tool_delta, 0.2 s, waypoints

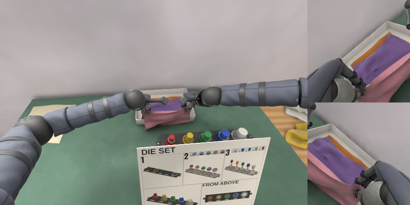R 162 542 441, -7 100 -1, -22 -1 98, 0, tips 15 45 122, 23 55 125, 4 54 125, -13 48 122, -28 50 110. L -30 541 429, 7 100 0, -6 1 -100, 0, tips 15 -40 125, 22 -52 126, 8 -51 126, -13 -47 122, -27 -49 109. Base. Head 0 48. Camera 660, 0 74 67, 100 0 0

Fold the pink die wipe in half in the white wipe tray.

R500500495500501500500t504530482i496479490m501489495r500500500l500500500 L500500495500500500500t505459477i496523489m497512493r500500500l500500500 B500500500
